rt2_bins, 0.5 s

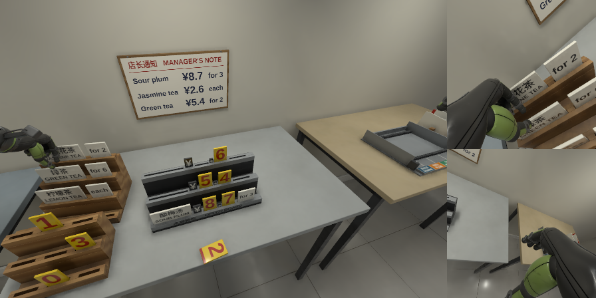R 412 -335 476, 0 0 -100, 100 0 0, 96, tips 15 -12 123, 21 106 124, 4 106 125, -13 107 122, -28 104 102. L 470 630 213, 5 1 -100, -95 -32 -5, 4, tips 15 -33 125, 16 -61 126, 7 -44 74, -10 -40 66, -22 -39 60. Base. Head 9 37. Camera 108 14 611, 79 12 -61, 15 -99 0

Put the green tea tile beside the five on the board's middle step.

0 128 128 128 128 128 128 0 128 128 128 128 128 128 128 128 128 128 128 128 128 128 128 128 128 111 128 128 128 255 128 125 127 128 132 128 128 128 128 128 128 128 128 128 128 128 128 128 128 128
